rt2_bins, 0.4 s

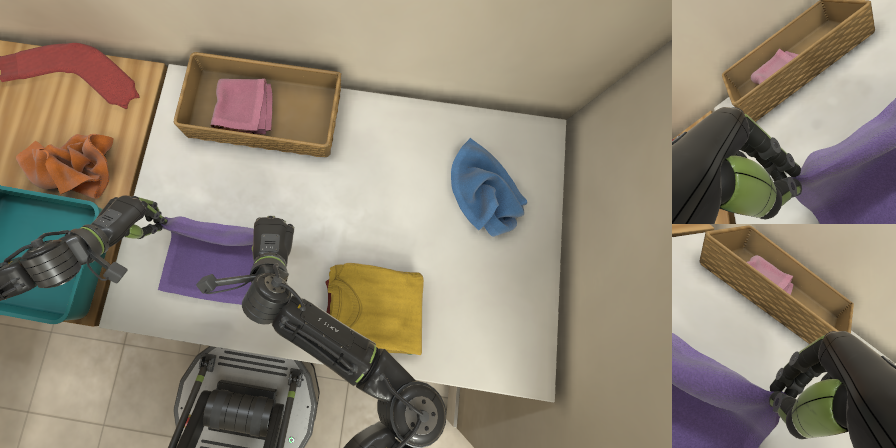R 544 -95 104, 10 15 -98, 98 13 12, 0, tips 18 47 121, 22 59 125, 6 54 124, -13 50 122, -28 52 109. L 539 146 107, 9 -18 -98, -98 17 -12, 0, tips 16 -37 124, 22 -52 126, 5 -48 124, -12 -47 122, -28 -49 109. Base. Camera 448 -264 897, 19 3 -98, 16 -99 0

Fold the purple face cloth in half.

0 98 128 123 130 115 129 255 128 128 128 128 128 128 128 128 128 128 128 128 128 128 128 98 128 124 127 116 129 255 128 128 128 128 128 128 128 128 128 128 128 128 128 128 128 128 128 128
